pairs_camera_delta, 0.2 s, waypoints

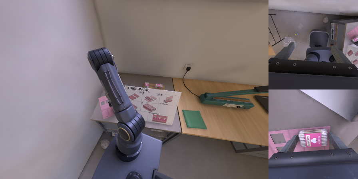R -171 172 835, 0 63 77, 41 71 -58, 92. L -472 210 122, 0 63 77, 35 -72 59, 110. Base. Head -70 51. Camera 777, 0 -63 -77

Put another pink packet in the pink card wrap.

R: position x=+0 y=-11 z=-12 rotation rx=+0.0 ry=-0.1 rz=-0.2 | L: position x=+0 y=+0 z=+0 rotation rx=+0.0 ry=+0.0 rz=+0.0 | base forward=+0 left=+0 turn_left=+0.0 | head pan=+0.1 tilt=+0.0
